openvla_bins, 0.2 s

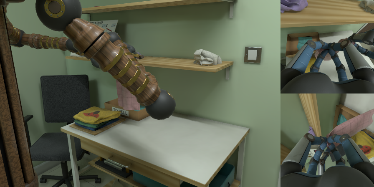R -60 -171 1355, 24 24 94, -86 50 9, 7, tips 0 -12 173, 13 1 174, 1 14 176, -11 -2 173. L -131 -164 1414, 78 33 53, 60 -65 -47, 4, tips 0 13 174, 11 4 173, -2 -10 173, -14 2 175. Base. Camera 617, -4 -96 -28

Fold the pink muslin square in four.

134 132 122 128 128 128 0 128 128 128 128 128 128 128 128 128 128 128 128 135 131 122 128 128 128 0 128 128 128 128 128 128 128 128 128 128 128 128 128 128 128
